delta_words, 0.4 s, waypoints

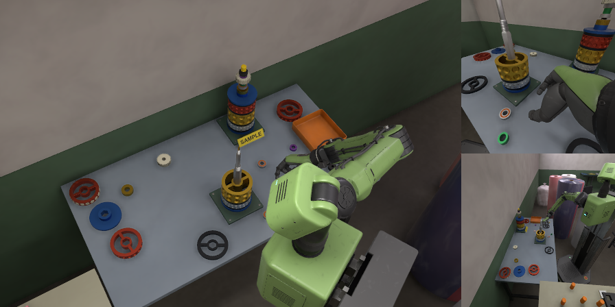R 221 1486 945, -37 84 -41, -78 -4 62, 26, tips 15 19 124, 15 75 125, 6 44 75, -10 40 67. Base. Camera 1590, 1 81 58, 100 -2 0

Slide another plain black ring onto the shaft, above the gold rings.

R left 1 down 40 away 1 tipaway 0 open 1t500500500i500500500m500500499r500500499 B500500500
